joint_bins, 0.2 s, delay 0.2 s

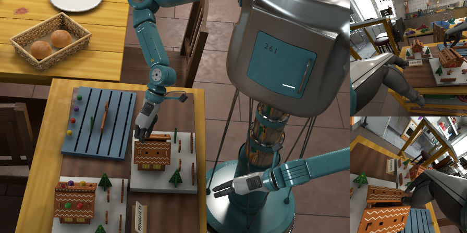R joints 43 65 -77 112 17 -52 76, 427 -307 170, 3 0 -100, 100 -6 3, 4, tips 15 33 124, 16 62 125, 7 43 74. L joints 61 31 -77 78 94 -41 3, 499 45 242, -30 -40 -87, -79 61 -1, 96, tips 15 12 123, 21 -106 124, 4 -106 125. Torso joints 442. Base. Camera 1497 279 1624, -61 -28 -74, -49 87 8

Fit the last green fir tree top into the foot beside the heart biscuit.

128 136 125 125 128 117 159 12 128 128 128 128 128 128 128 128 128 128 128 128 129 128 128 129 255 128 128 128 128 128 128 128 128 128 127 128 128 128
